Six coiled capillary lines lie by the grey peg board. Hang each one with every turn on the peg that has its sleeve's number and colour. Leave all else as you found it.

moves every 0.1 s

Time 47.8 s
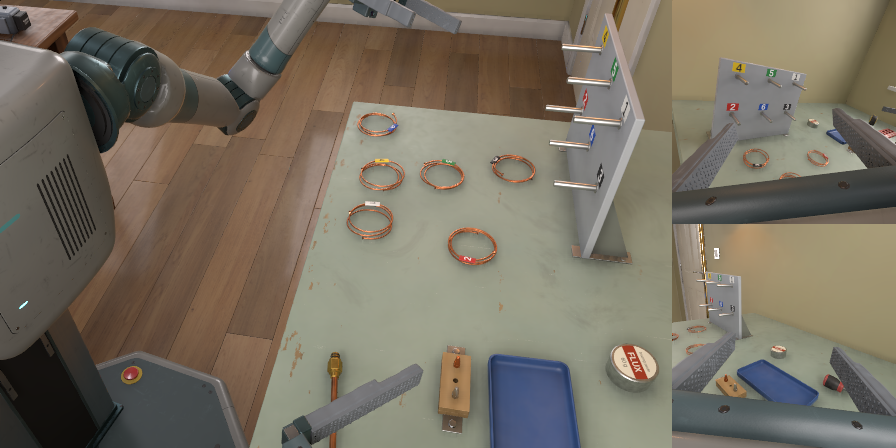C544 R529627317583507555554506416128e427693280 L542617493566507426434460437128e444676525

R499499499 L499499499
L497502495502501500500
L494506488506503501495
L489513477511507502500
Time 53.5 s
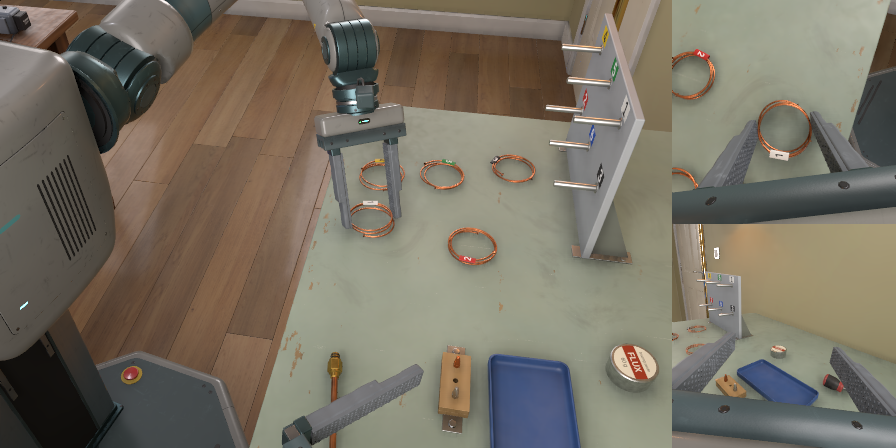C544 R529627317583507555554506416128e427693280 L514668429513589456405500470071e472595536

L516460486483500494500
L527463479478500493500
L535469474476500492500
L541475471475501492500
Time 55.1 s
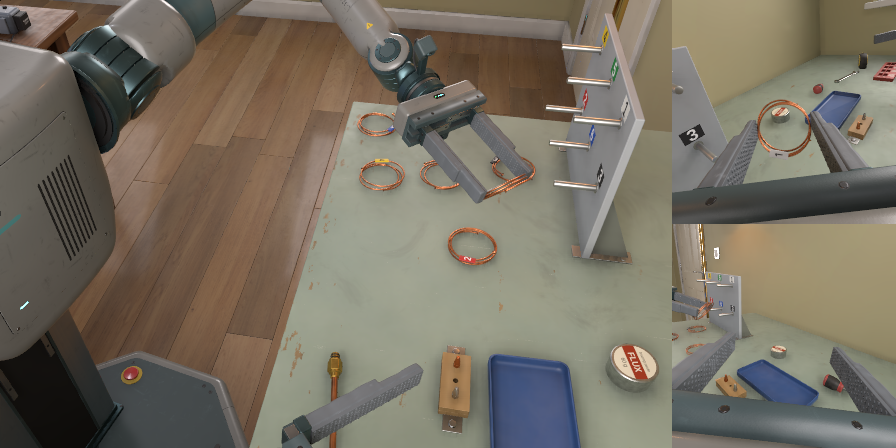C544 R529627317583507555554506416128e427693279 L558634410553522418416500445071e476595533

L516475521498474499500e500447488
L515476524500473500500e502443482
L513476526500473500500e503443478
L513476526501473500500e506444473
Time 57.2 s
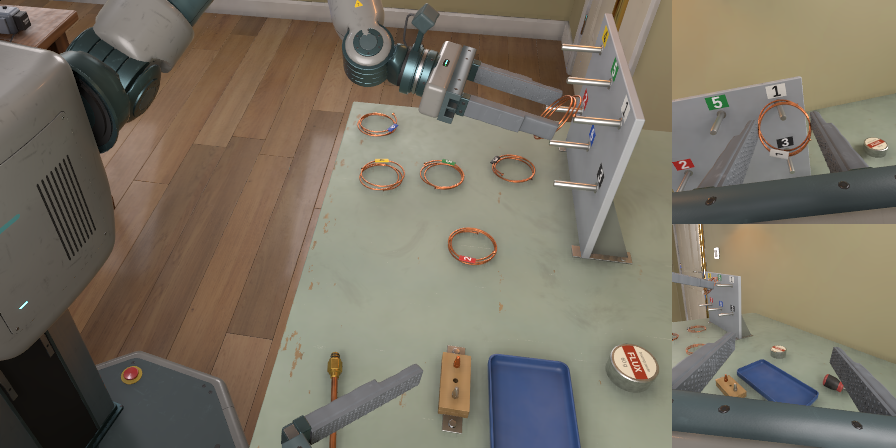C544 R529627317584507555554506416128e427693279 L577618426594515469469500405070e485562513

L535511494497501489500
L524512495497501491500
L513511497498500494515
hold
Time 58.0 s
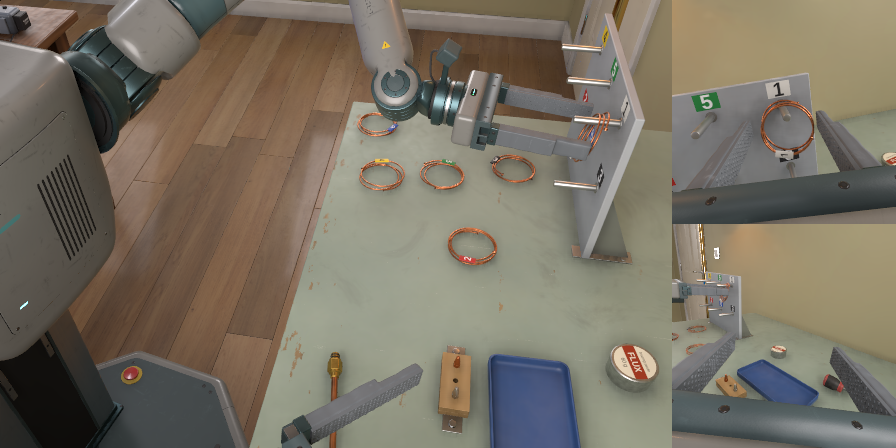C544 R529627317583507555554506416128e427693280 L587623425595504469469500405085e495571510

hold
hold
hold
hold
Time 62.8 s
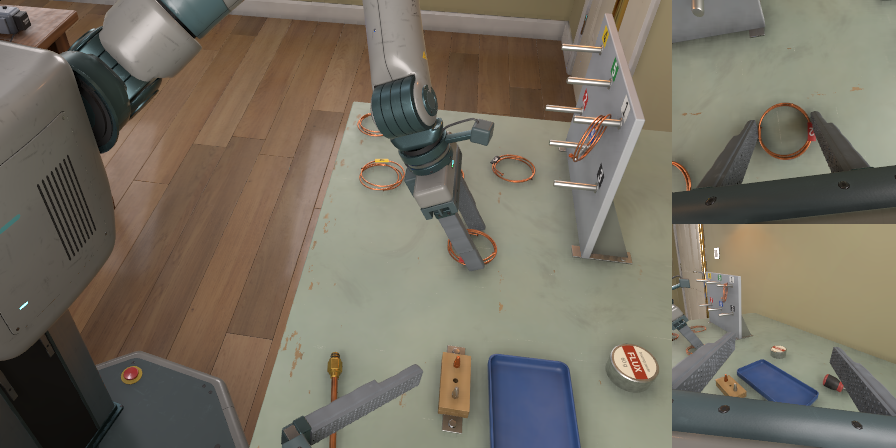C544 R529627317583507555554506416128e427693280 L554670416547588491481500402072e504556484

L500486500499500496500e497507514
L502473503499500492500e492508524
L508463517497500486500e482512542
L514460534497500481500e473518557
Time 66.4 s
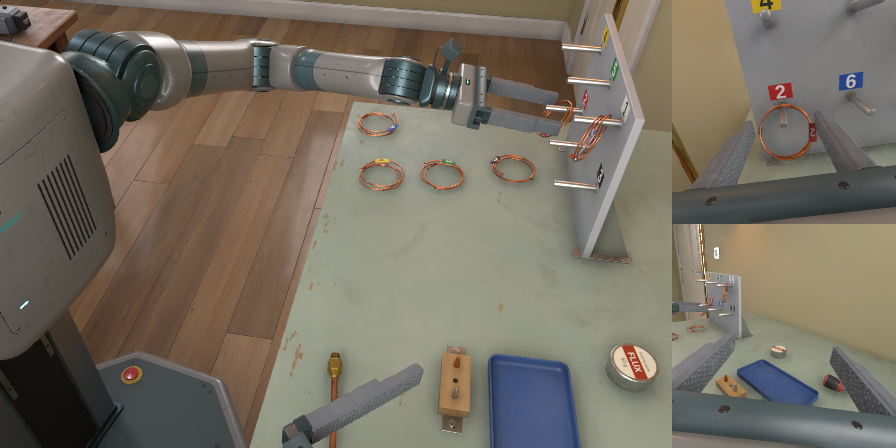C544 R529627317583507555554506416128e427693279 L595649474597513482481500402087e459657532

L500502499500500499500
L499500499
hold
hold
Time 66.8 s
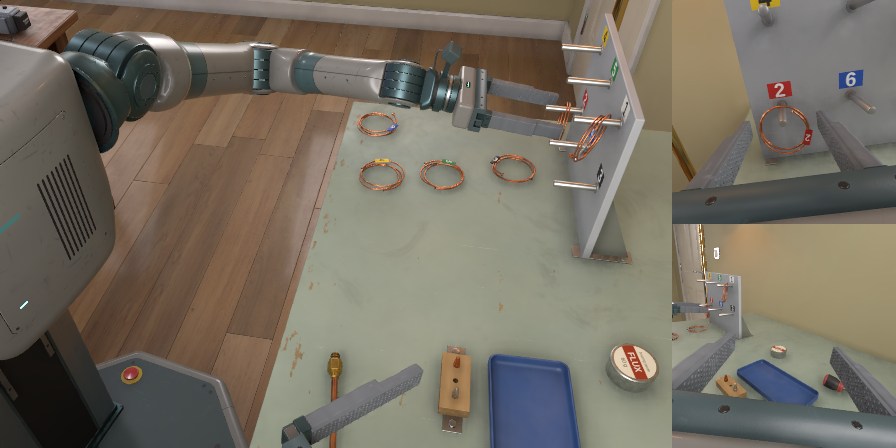C544 R529627317583507555554506416128e427693279 L595650474598512482482500402087e459658531

hold
hold
hold
hold
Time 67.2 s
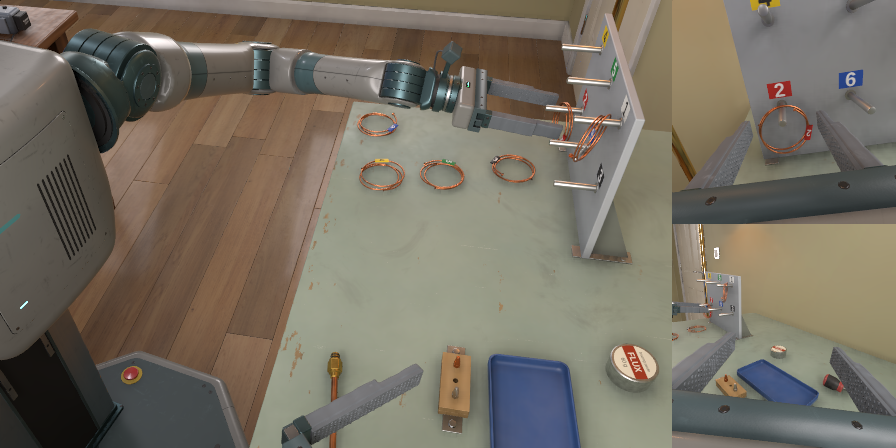C544 R529627317583507555554506416128e427693279 L595650474598512482482500402087e459658531

hold
L489498502500500502500
L478498504501500505500e487486512
L461498507501499510500e477483517
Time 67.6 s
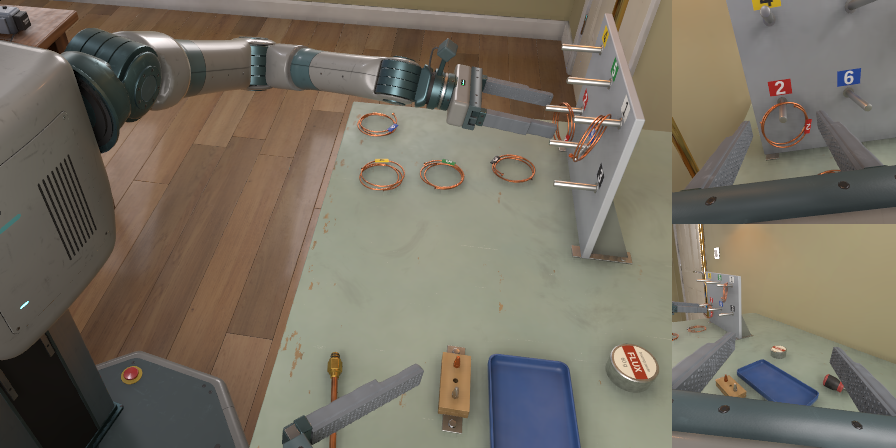C544 R529627317583507555554506416128e427693280 L593650475597514482482500402087e457656532

L448499510502498515500e470479520
L440502513502497519500e468476520
L439505516501495521503e471477517
L440508518501493523500e476480514
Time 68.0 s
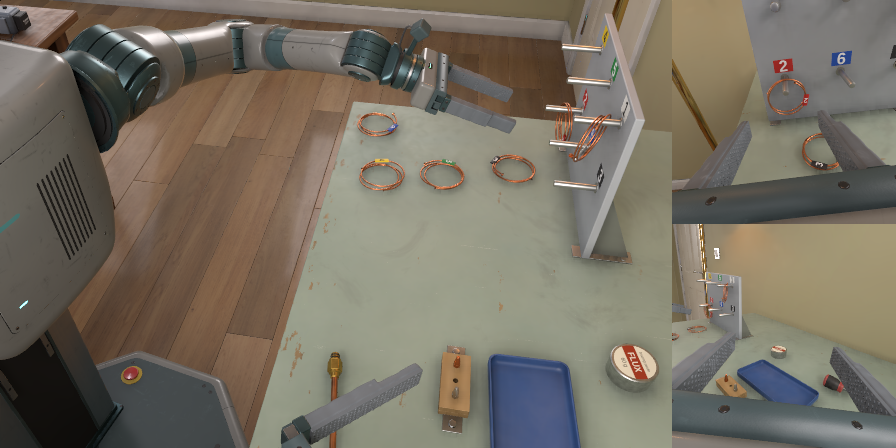C544 R529627317583507555554506416128e427693279 L574651480593534486486498401090e447650539

L441509518501492524500
L441510519501491524500
L441510519501491524500
L440510520500490524500
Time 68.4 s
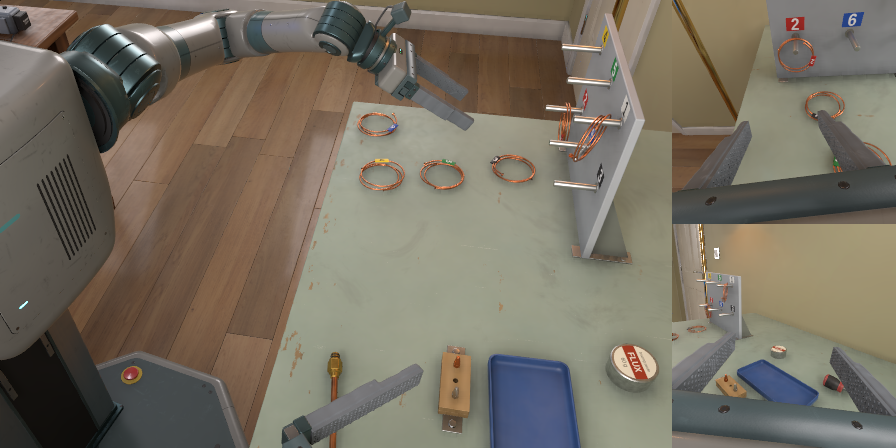C544 R529627317583507555554506416128e427693279 L558654485584554493494496400090e441647541

L440509520500490524503
L440509520500490525500
L440509520500491525500
L439508520500491525500
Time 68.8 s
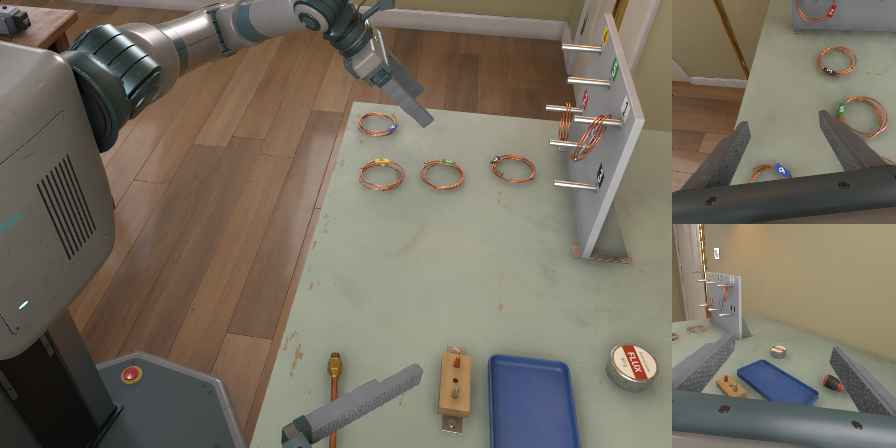C544 R529627317583507555554506416128e427693280 L538657493566575502507496400093e438645543

L440508519500491524500
L447506517501492521500
L458505514501493517503
L473503509
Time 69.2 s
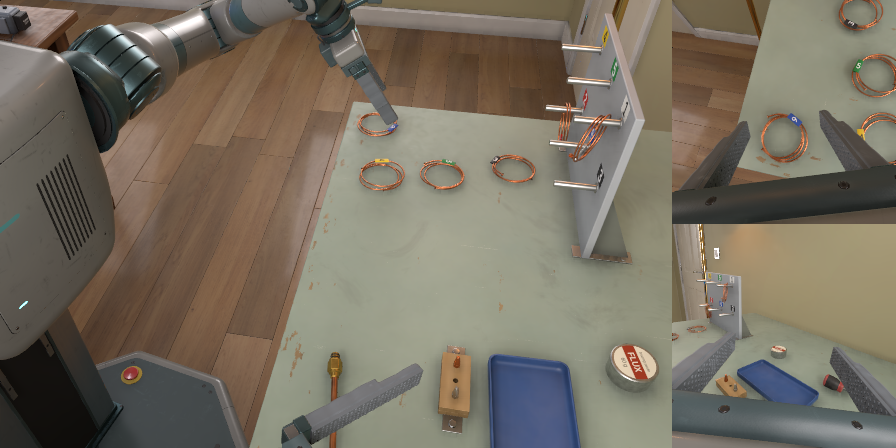C544 R529627317583507555554506416128e427693280 L524659498550587506515499401094e437644543

L485501504
L493500501500499503500
L497499500
hold
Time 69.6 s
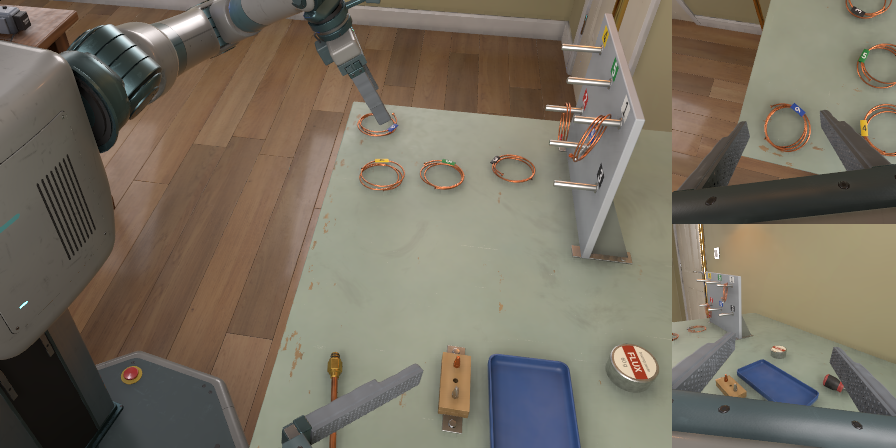C544 R529627317583507555554506416128e427693280 L520660499545589507517500401096e437643543

hold
hold
hold
L501506499500500500497
L502513498500500500496
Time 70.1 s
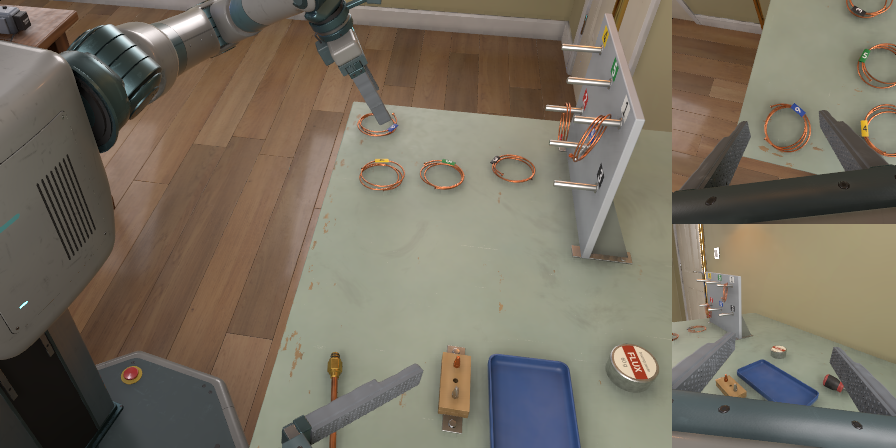C544 R529627317583507555554506416128e427693280 L520661499544589507517500401092e437643543

L503521498
L503524498
L502522499
L501517499
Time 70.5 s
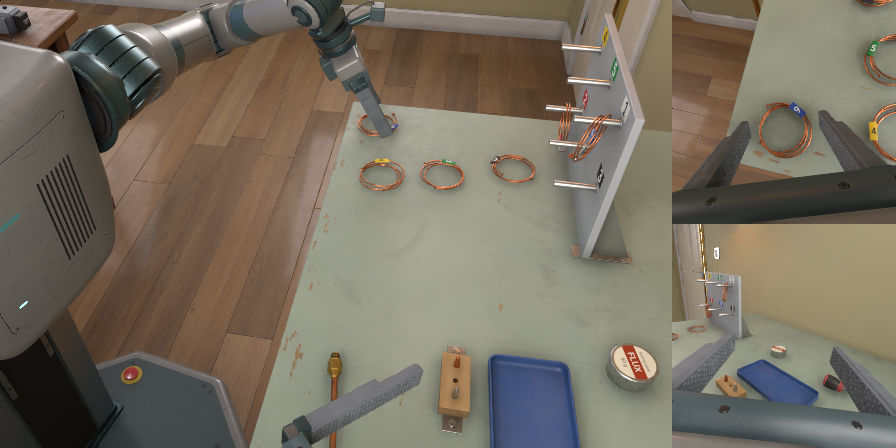C544 R529627317583507555554506416128e427693280 L522668498544589508517500401092e435645543

L500510500
hold
hold
L499499499500500500476
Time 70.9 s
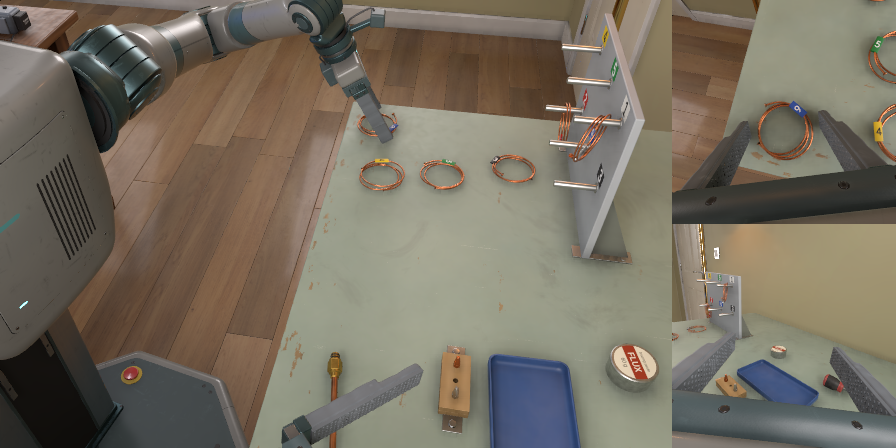C544 R529627317583507555554506416128e427693279 L522670498544589507517500401092e433646543

hold
hold
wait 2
L499498500500500499496
hold
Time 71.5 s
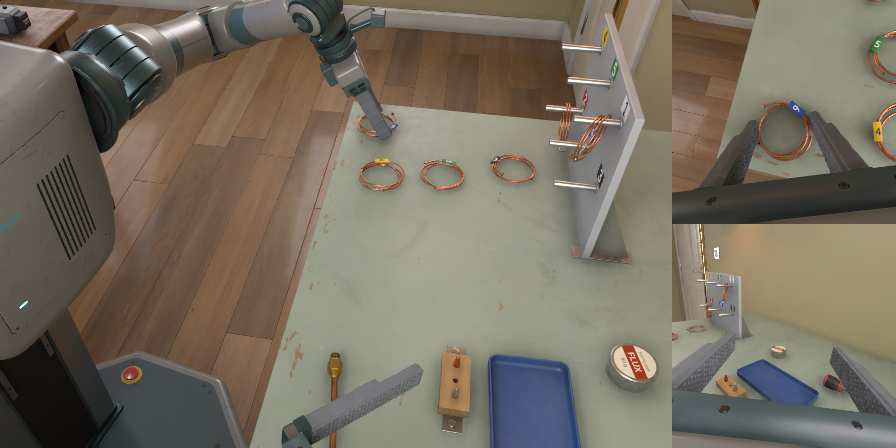C544 R529627317583507555554506416128e427693280 L522670498544589507517500401070e433646543

hold
hold
L501490499501500499500
L505480497501500497500
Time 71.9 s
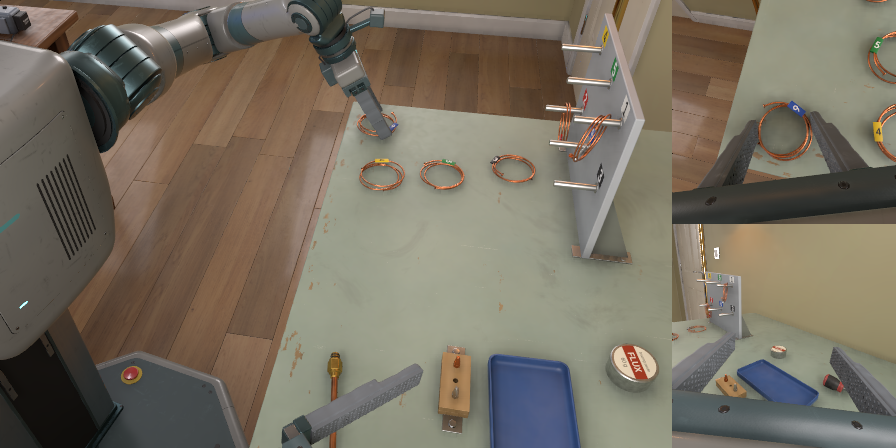C544 R529627317583507555554506416128e427693280 L522670498545589507517500401070e433646543

L515468491501501493500
L526462483501503488500
L538466473501506483500
L547473464500508480500
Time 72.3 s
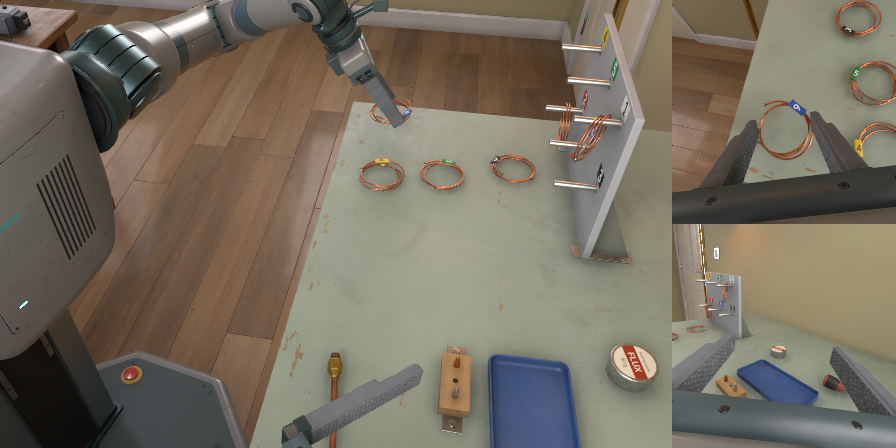C544 R529627317583507555554506416128e427693280 L529660494554584507514499401070e440642543

L551479457500509478500
L553481454500510477500e523481501
L552482452500511476500e523479500
L551482451499511476500e524476500
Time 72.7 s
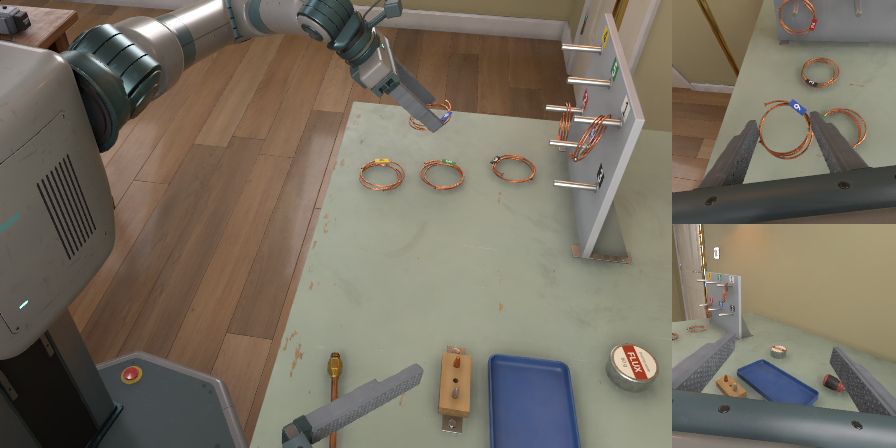C544 R529627317583507555554506416128e427693280 L546654481572569502504498400070e448635543

L549482450499511476500e528472498
L548482450499511476500e532465496
L547482450500511476500e537455494
L544483451500511476500
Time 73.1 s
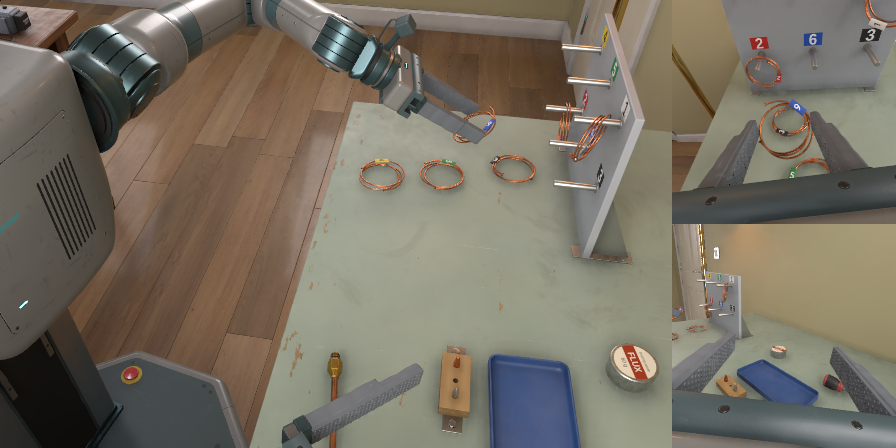C544 R529627317584507555554506416128e427693280 L562649465587548493493497400070e458624542

L537485456500510480500
L528488464500509484500
L516492476500506490500
hold
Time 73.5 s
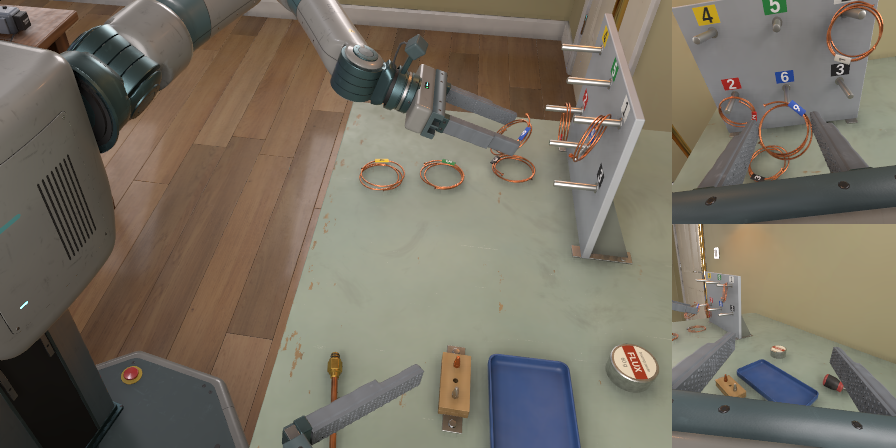C544 R529627317583507555554506416128e427693280 L572645453594531484484500401070e470607538

hold
hold
hold
hold
L507499498500500498500
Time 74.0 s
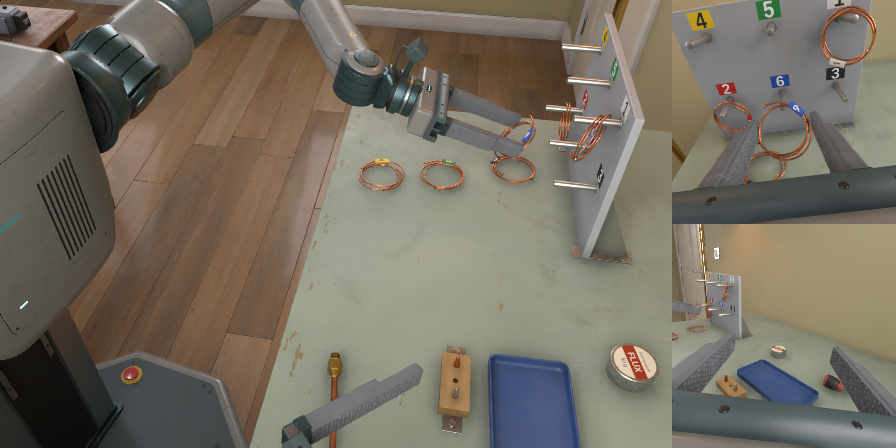C544 R529627317583507555554506416128e427693280 L573645452594529483482500402070e471606537

L517500497500500496500e518485489
L531501494499500493500
L540503492499501490500
L541506490499501489500
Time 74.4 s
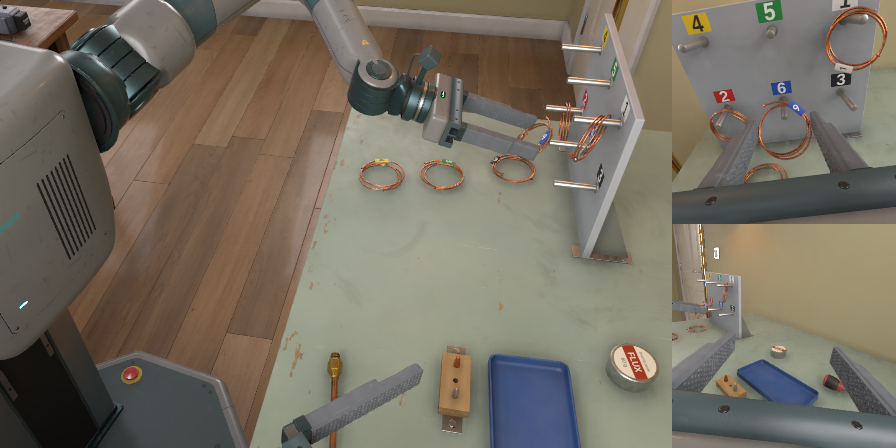C544 R529627317584507555554506416128e427693280 L581645451596523483483500402070e478600533

L536509490499501489500
L524511492499501492500e532490475
L513510495499501494515e523493481
L505507498
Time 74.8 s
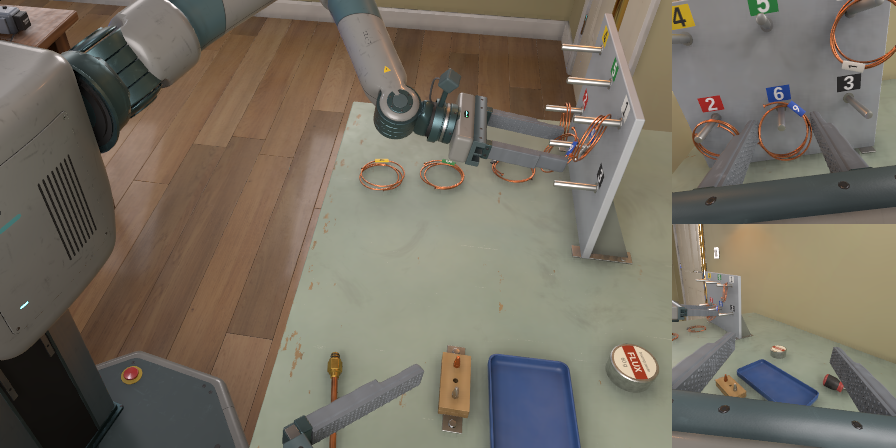C544 R529627317583507555554506416128e427693280 L591649449597514482482501402079e489596525

hold
hold
hold
hold
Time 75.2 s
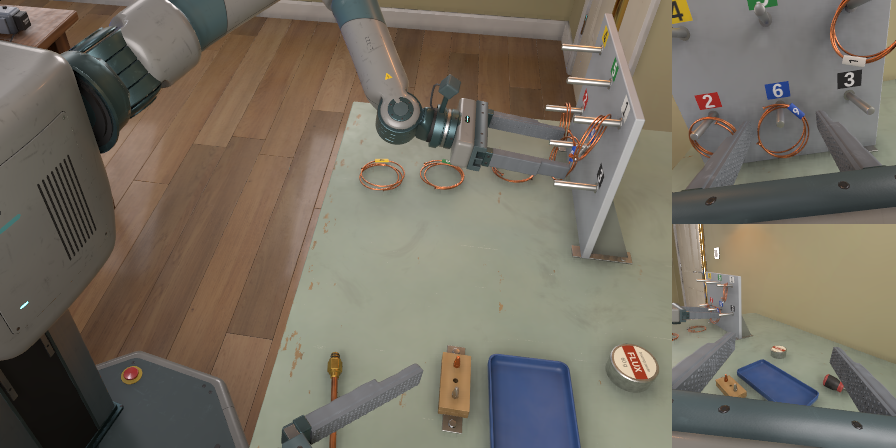C544 R529627317583507555554506416128e427693279 L591650448597512481481501402085e490596523

hold
hold
hold
hold
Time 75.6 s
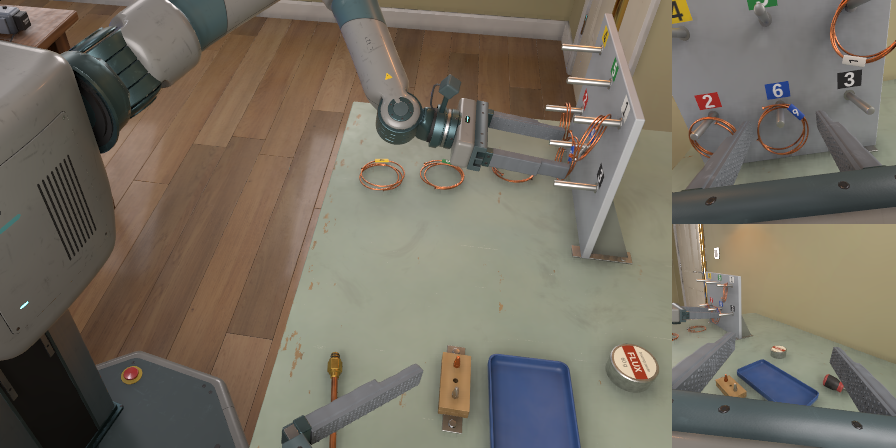C544 R529627317583507555554506416128e427693279 L591650448597512481481501402085e490596523

hold
L489498501500500502500e497493501
L478498504501500505500e489488506
L465498508502499511500e476488516
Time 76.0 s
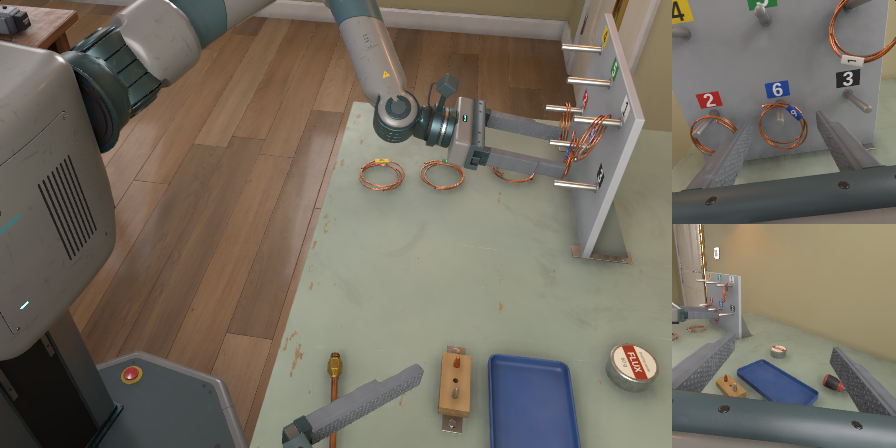C544 R529627317583507555554506416128e427693279 L589650449597514481481501402085e489594524

L458500511502498516503e466497524
L464503512502498520500e468496521
L474507511502497522500e479486511
L485510511502497524500e491469498
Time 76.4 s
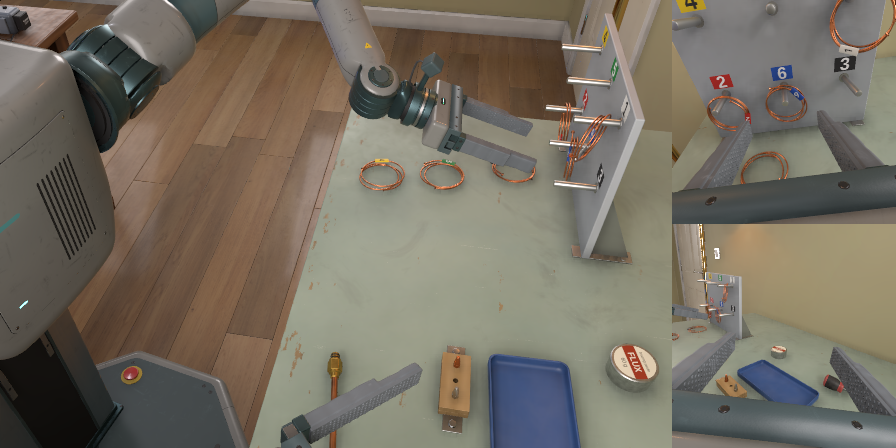C544 R529626317583507555554506416128e427693280 L578651453593533484483500401088e479593531

L491510511503496525500e500453487
L495510513503495525500
L496509514503495525504
L497509515502495525500
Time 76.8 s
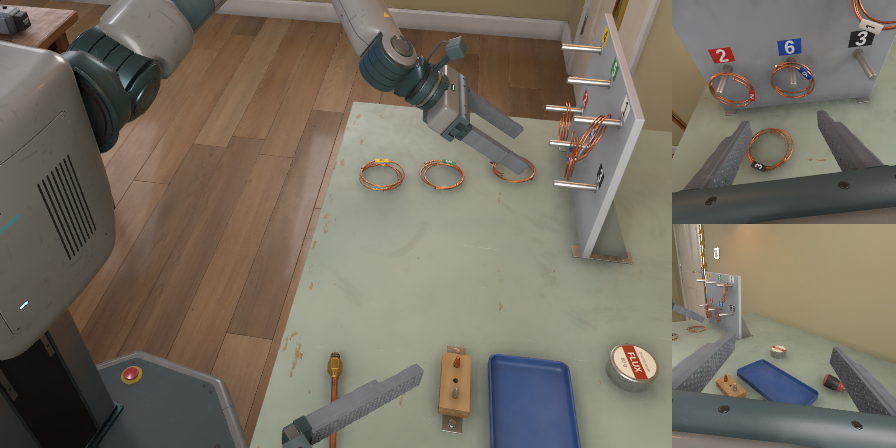C544 R529627317583507555554506416128e427693279 L576655457582557489488499401088e479577526

L497509515502495525506
L497508514502494525500
L497507514502494524500e518431432
L498505511502495521500e518445437
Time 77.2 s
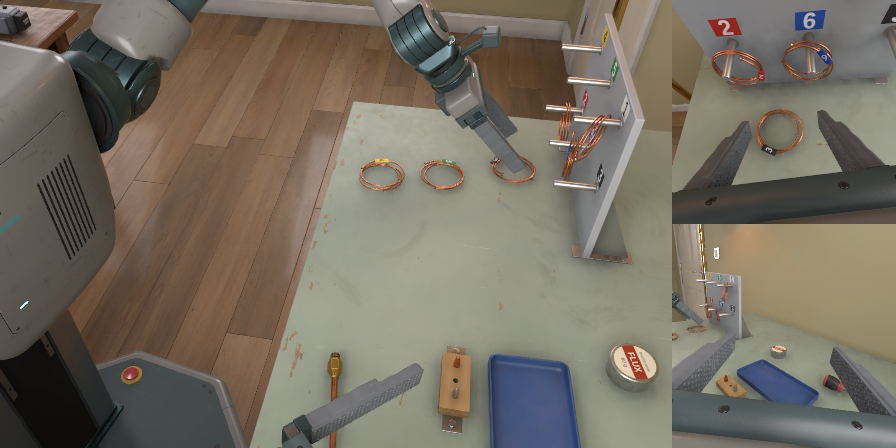C544 R529627317583507555554506416128e427693280 L576659462564577495494499400095e482555511

L499502508502496516500
hold
hold
L498500501500499502500
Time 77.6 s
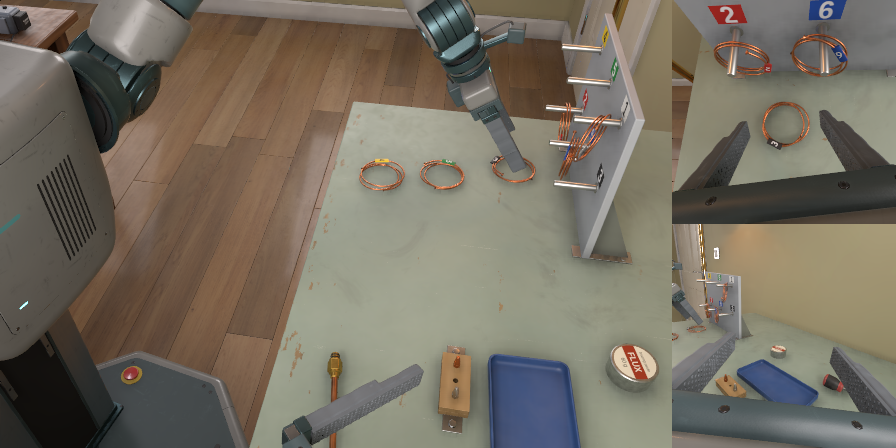C544 R529627317583507555554506416128e427693280 L576659464553585499497500400094e486545498

hold
hold
hold
hold
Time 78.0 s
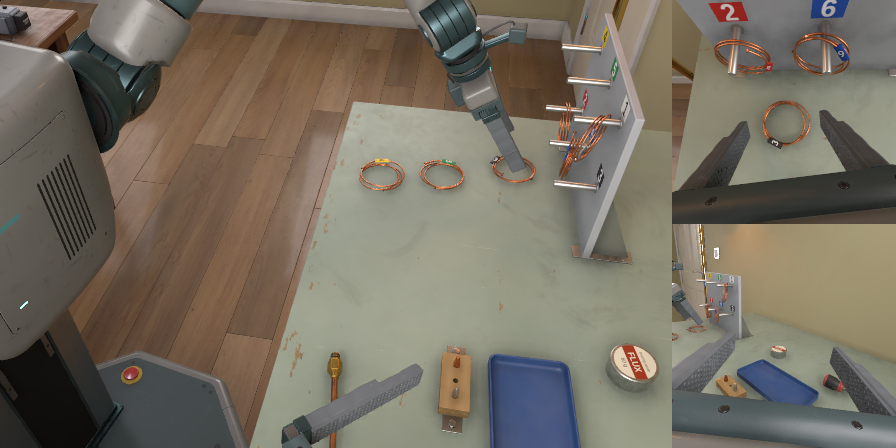C544 R529627317583507555554506416128e427693280 L576660464552585499497500400094e486545498

L502505499e506512505
L506513498e511522510
L509521498e517527509
L511525498e520526504
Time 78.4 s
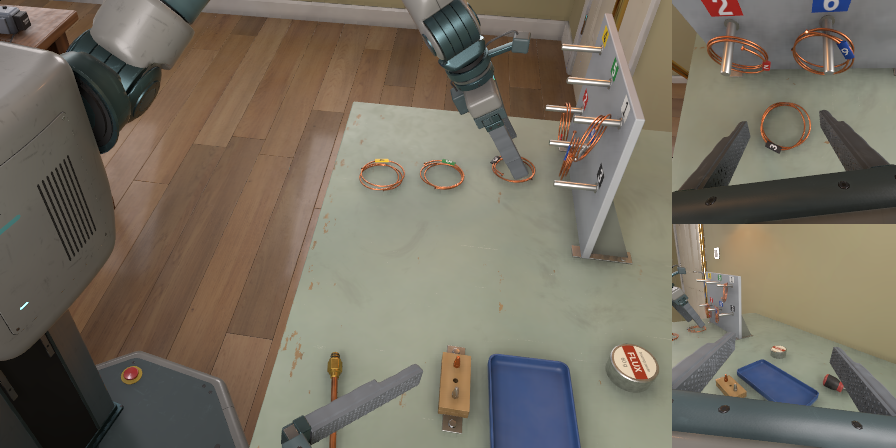C544 R529627317583507555554506416128e427693279 L578664463552586499497500400094e488550500

L509522499
L507517499
hold
hold
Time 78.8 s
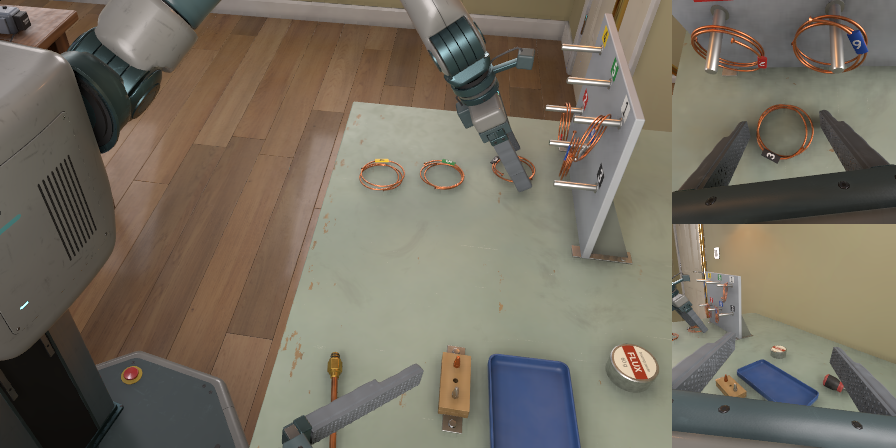C544 R529627317583507555554506416128e427693279 L580670463552586499498500400094e492555500

hold
L499499500500500500474
hold
hold
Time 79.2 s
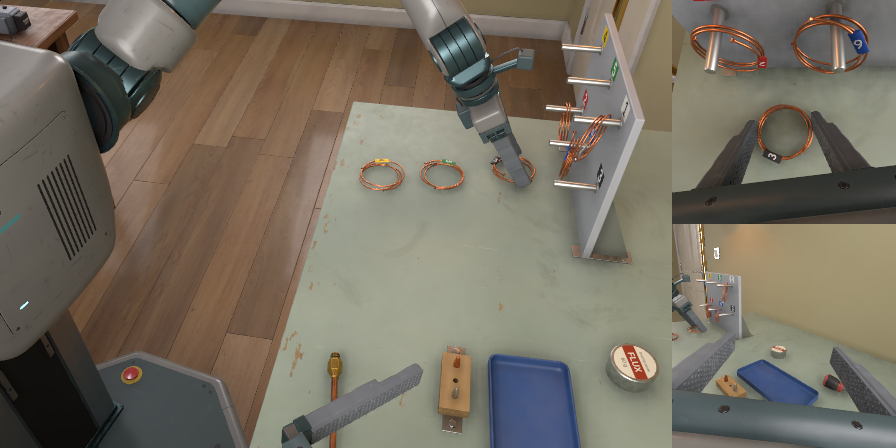C544 R529627317583507555554506416128e427693279 L580670463552586499498500400073e493555500

hold
hold
L499499499500500500495
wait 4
L495491500500500497500
L491482500500500495500
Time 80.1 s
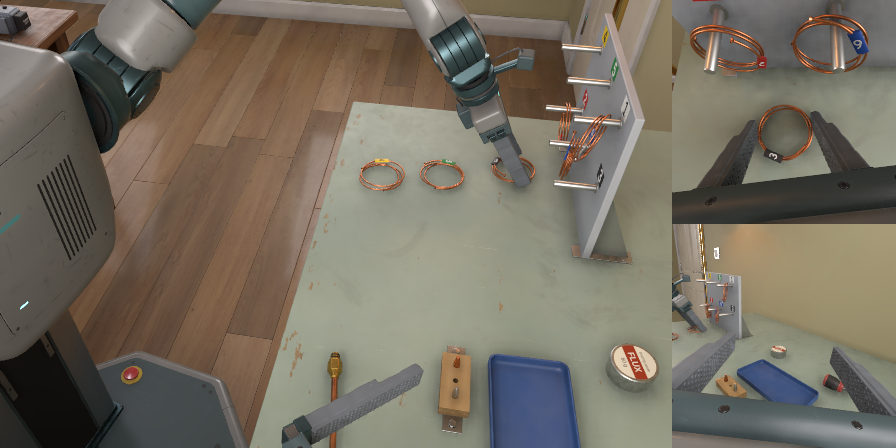C544 R529627317583507555554506416128e427693279 L580670463552585499498500400072e492555500

L485469497500501490500
L481462491499502485500
L482463478499503481500
L486468466498504478500e487535537
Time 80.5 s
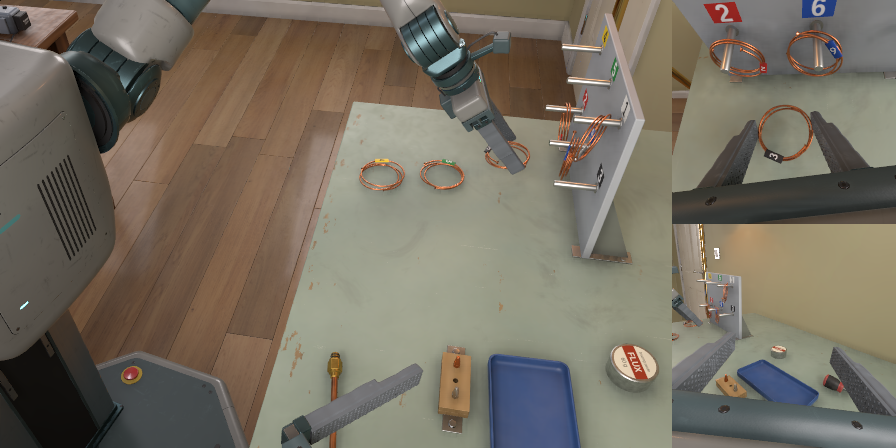C544 R529627317583507555554506416128e427693279 L575660461563578497496500400072e484557511

L490473456498505477500e500541528
L492475452497505476500e510542518
L492476451497506476500
L491476451497506475500
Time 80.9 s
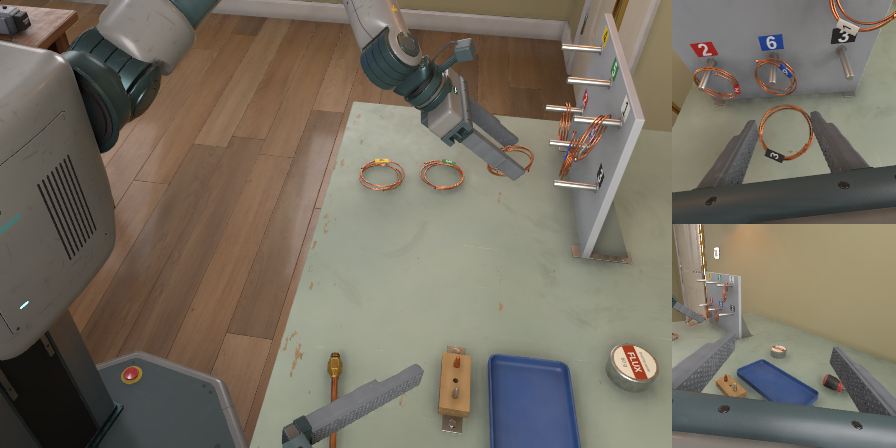C544 R529627317583507555554506416128e427693279 L573654449578563493491500400072e485568517

L490476451497506475500
L490477451497506476500
L490480457497506479500
L491484465497505484500
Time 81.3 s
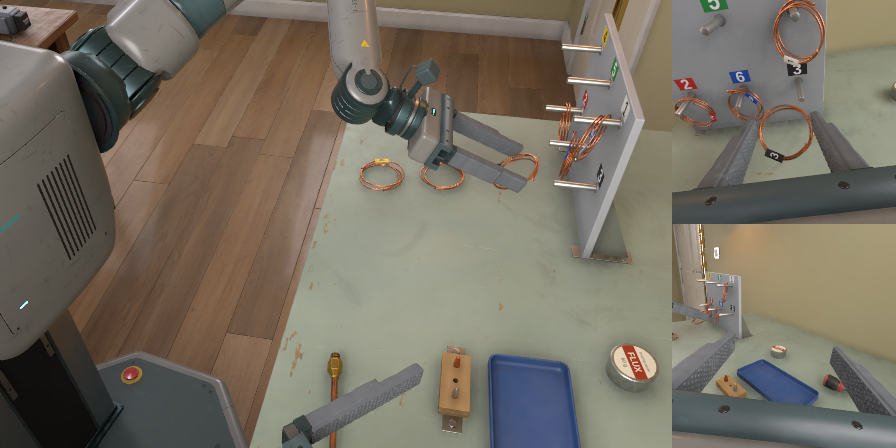C544 R529627317583507555554506416128e427693280 L570646433591538486485500401071e494574512

L494489477498503489500
hold
L498497495
L498498498500501499500
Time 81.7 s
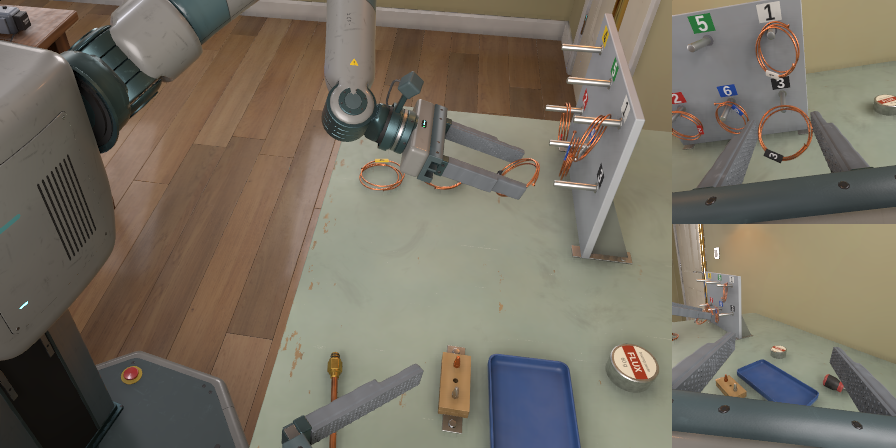C544 R529627317583507555554506416128e427693280 L568644427594529483482500402071e498576509

hold
L499499500
hold
L501499500
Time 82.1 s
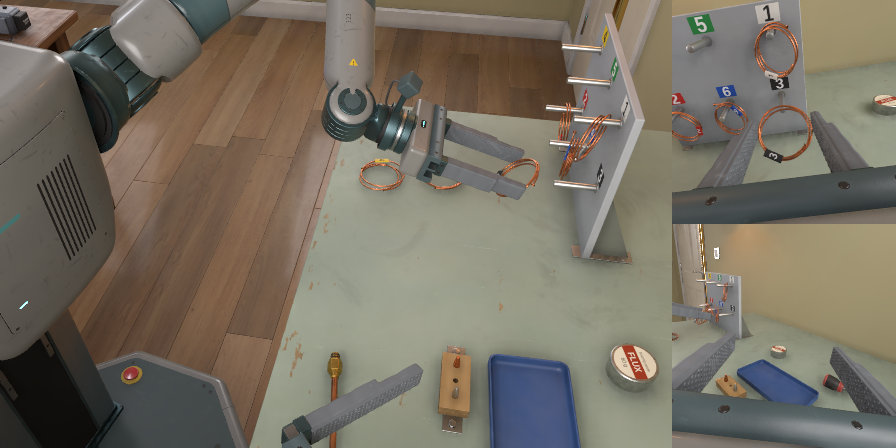C544 R529627317583507555554506416128e427693279 L568644427594529482481500402071e498576509

L507500499500500498500
L516500497499500496500
L529501495499500493500
L539503493499500491500
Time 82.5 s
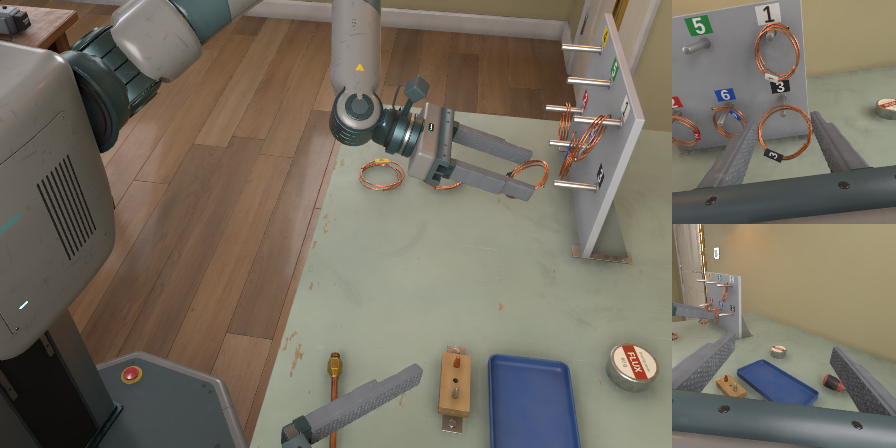C544 R529627317583507555554506416128e427693279 L573644426595526482482500402071e500578507

L541507493498500490500
L536510494498500490500
L524511495499500492500e520512477
L513511497499500494515e516506480
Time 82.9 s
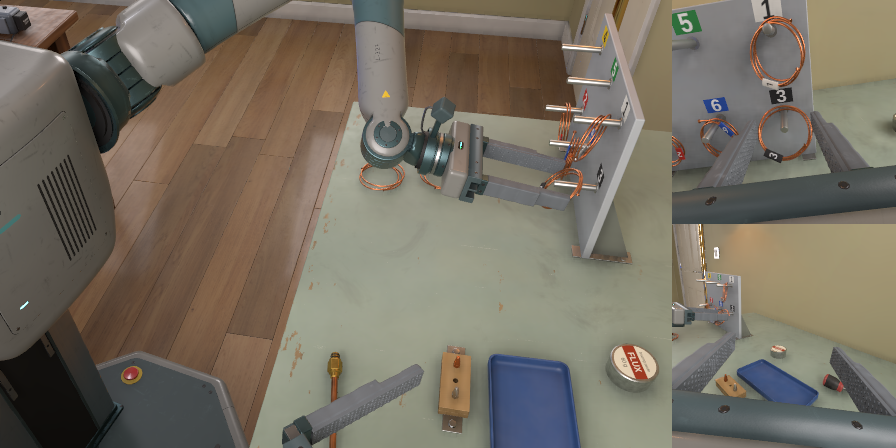C544 R529627317583507555554506416128e427693279 L585647424597515482482500402071e507582501

L505507498e511501484
hold
hold
hold
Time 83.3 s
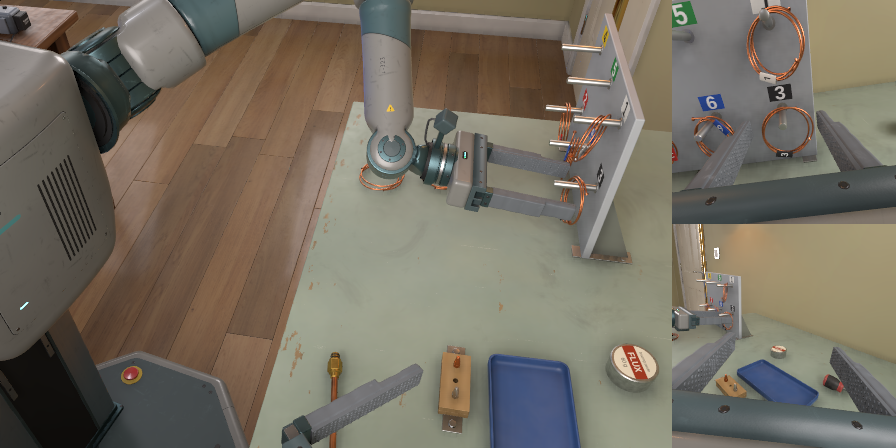C544 R529627317583507555554506416128e427693279 L586649424598512482482500402086e509582497

hold
hold
hold
hold
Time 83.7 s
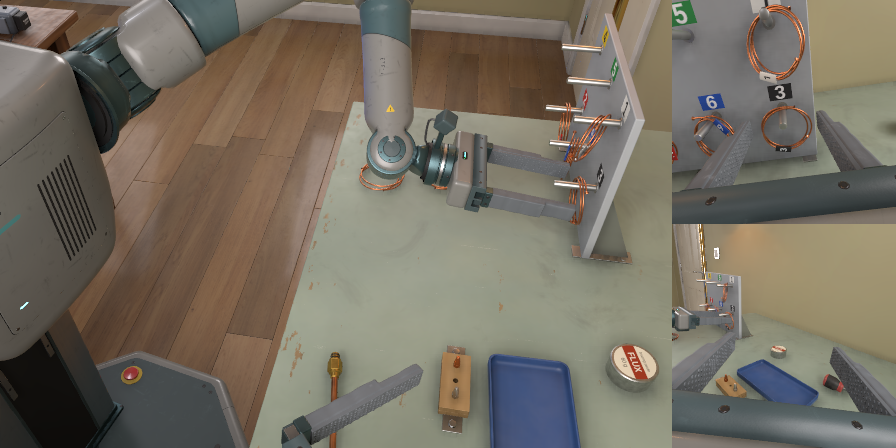C544 R529627317583507555554506416128e427693279 L586649424598512482482500402086e509582497

hold
hold
L488498501501500503500
L476498504501500506500
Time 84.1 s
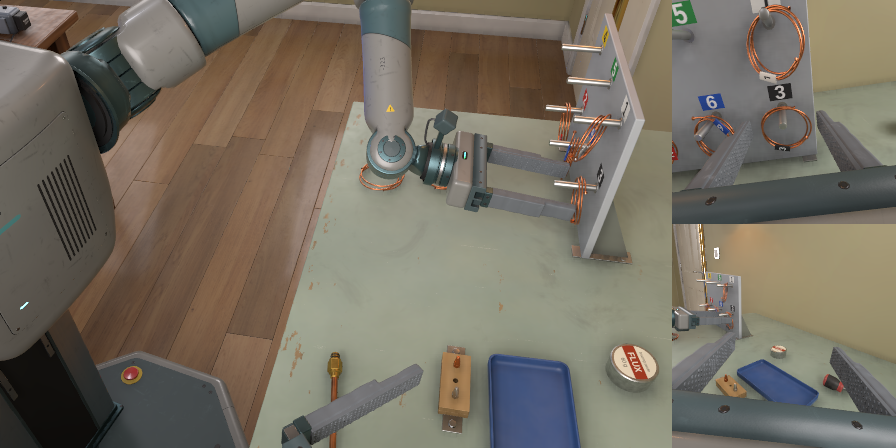C544 R529627317583507555554506416128e427693279 L586649424597513482482500402086e509582497

L460499509502500511500
L450500515502499516503
L450504521503498521500
L455507528503496524500
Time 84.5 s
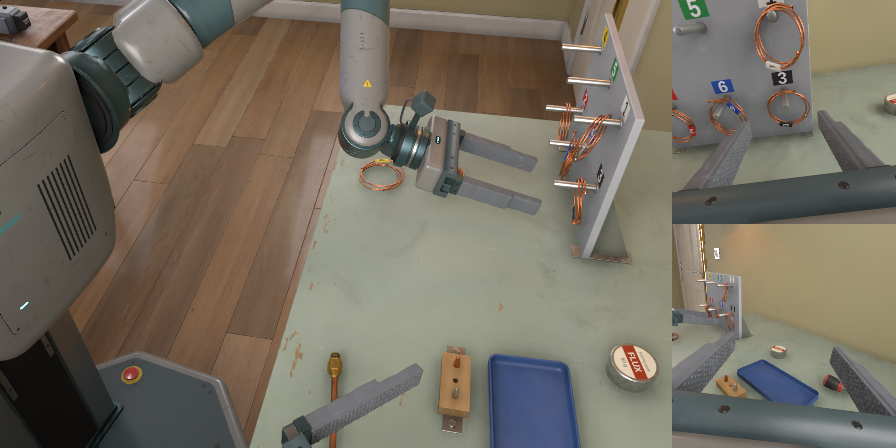C544 R529627317583507555554506416128e427693279 L573649428595528483483500402089e502576505

L462510532503496525500
L465512534503495526500
L467512534502495527500e461469519
L467512534502495527503e463464511
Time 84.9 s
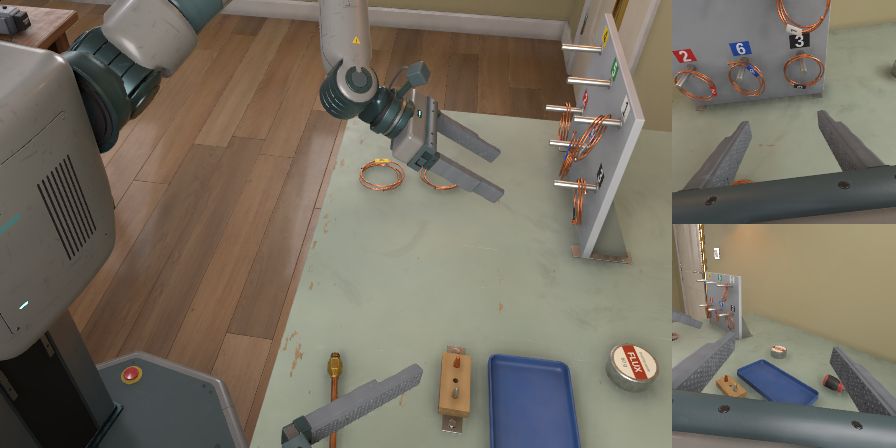C544 R529627317583507555554506416128e427693279 L562653439584553489487499401089e489567513

L467511534502495527500e464459503
L467510535502495527500
L467509535503495526500
L467508535503494526503
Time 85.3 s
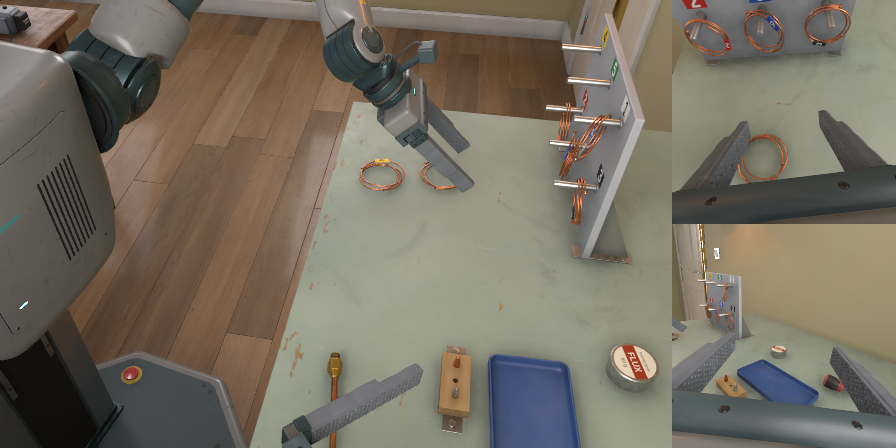C544 R529627317583507555554506416128e427693280 L552658450566575494492499400092e478554514

L472506530502495522500e482455473
L478503524502495518500e487471482
L486501515501497511500e493486492
hold
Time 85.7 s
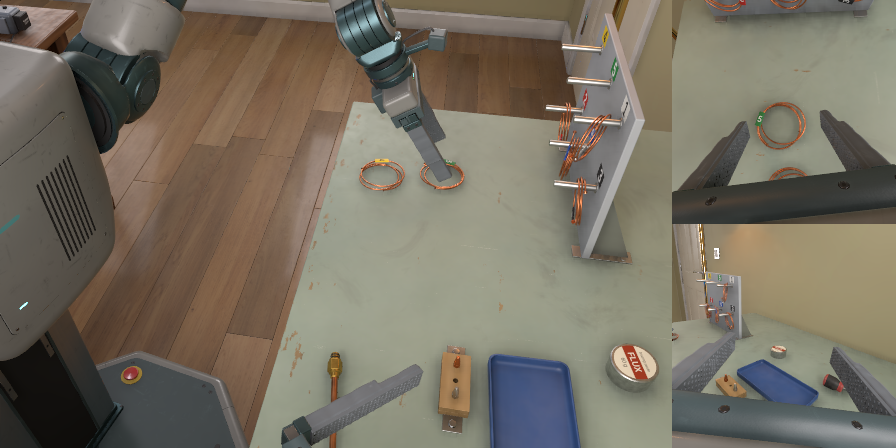C544 R529627317583507555554506416128e427693279 L544660458549587498497500400095e472543509

R499499500
hold
hold
hold
